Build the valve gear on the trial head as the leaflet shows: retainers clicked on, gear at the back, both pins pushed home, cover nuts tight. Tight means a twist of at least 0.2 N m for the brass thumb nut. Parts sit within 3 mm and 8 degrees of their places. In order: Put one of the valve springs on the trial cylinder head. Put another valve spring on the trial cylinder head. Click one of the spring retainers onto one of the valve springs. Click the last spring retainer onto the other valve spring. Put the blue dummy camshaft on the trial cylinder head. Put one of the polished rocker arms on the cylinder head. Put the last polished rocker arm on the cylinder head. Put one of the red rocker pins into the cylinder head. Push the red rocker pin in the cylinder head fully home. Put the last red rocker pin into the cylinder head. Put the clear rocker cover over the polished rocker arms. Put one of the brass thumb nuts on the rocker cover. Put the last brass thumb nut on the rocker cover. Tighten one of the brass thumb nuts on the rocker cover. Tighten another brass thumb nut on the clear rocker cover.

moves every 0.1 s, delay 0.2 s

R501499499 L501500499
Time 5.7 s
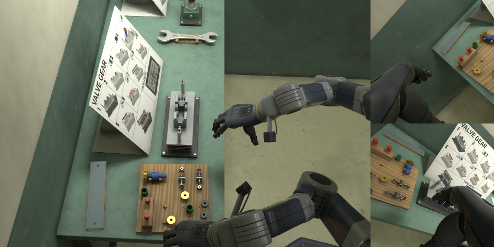C556 R538762414500600500403500525096t515488623i521606624m504606625r487607622l472604602e611753452 L508748331500600499597500475096t515512623i521394624m504394625r487393622l472396602e582740359

hold
Li501500500r500511501l500502501
Li502500500m501500500r500542494l502524507
Li502500500m502500500r502563467l506554496
Lr503550448l507561468
Ll505538455
Ll501511465
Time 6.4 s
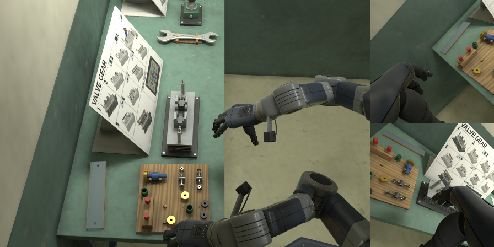C556 R538761414500600500403500525096t515488623i521606624m504606625r487607622l472604602e611753452 L508748331500600499597500475096t515512623i523395624m505394625r488438613l474424609e582740359

Ll500500486
Lr500499495l501500495
Ll501499497
Ri501500500r500489501l500498501 Lr500500498l501499499
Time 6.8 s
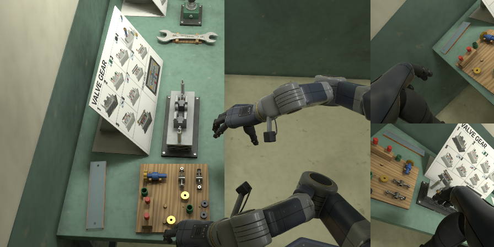C556 R538761414500600500403500525096t515488623i521606624m504606625r487607622l472604602e611753452 L508748331500600499597500475096t515512623i523394624m506394625r490460570l478462563e582740359

Ri502500500m501500500r500458494l502476507 Lr500500499l500499499
Ri502500500m502500500r502437467l506446496
Rm502500500r503450448l507439468
Rl505462455
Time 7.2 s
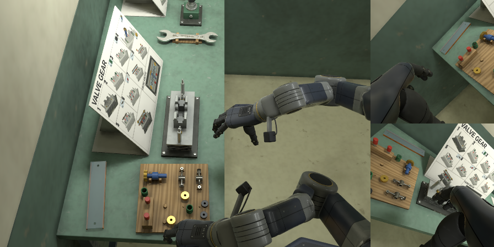C556 R538761414500600500403500525096t515488623i523605624m505606625r487576620l473588608e611753452 L508748331500600499597500475096t515512623i523394624m506394625r490460567l479461560e582740359

Rl501489465
Rl500500486
Rr500501495l501500495
R501497499l501501497 L501496499
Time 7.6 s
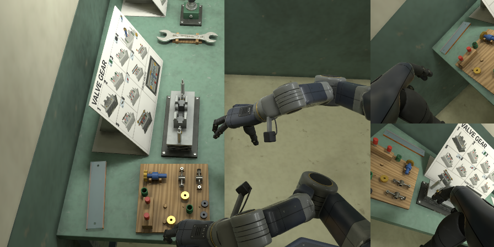C556 R538761414500600500403500525096t515488623i523606624m506606625r490539571l478538564e611753452 L508748331500600499597500475096t515512623i523394624m506394625r490460566l479461560e582740359

R501490499r500500498l501501499e499491500 L501490499e499490500
R500483499r500500499l500501499e500483500 L501484498e500483499
R501483499e501482499 L501483498e500483499
R501489498e501489499 L501489498e500489499
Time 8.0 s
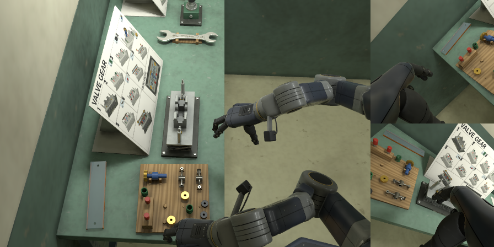C556 R538760414500600500403500525096t515488623i523606624m506606625r490540567l479538560e611752452 L508746331500600499597500475096t515512623i523394624m506394625r490460566l479461560e582738359

R501495498
hold
hold
hold
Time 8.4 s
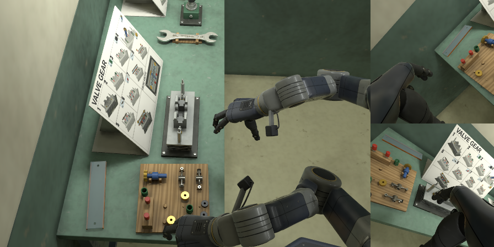C556 R538755414500600500403500525096t515488623i523606624m506606625r490540566l479539560e611746452 L508741331500600499597500475096t515512623i523394624m506394625r490460566l479461560e582733359

hold
hold
L500498499500501501500
L498495499499502502500
L496492498497504503500
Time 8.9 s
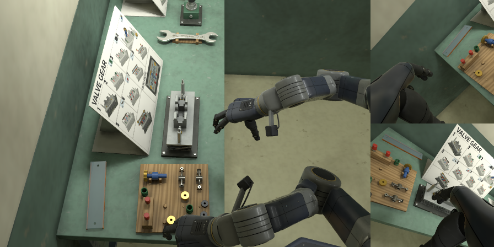C556 R538755414500600500403500525096t515488623i523606624m506606625r490540566l479539560e611746452 L508741331500600499597500475096t515512623i523394624m506394625r490460566l479461560e582733359

L494490497496506505500e491505494
L493488497495509507500e489507491
L492486497493511508500e488506490
L490483498492512509500e486506489
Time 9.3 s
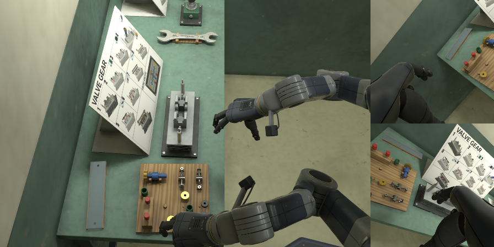C556 R538755414500600500403500525096t515488623i523606624m506606625r490540566l479539560e611747452 L504736330492599493594505465096t515512623i523394624m506394625r490460566l479461560e579734357

L490481498490514509500e484507487
L490480498487516510500e483508485
L490481499485517511500e484509483
L490482500483519511500e483510480
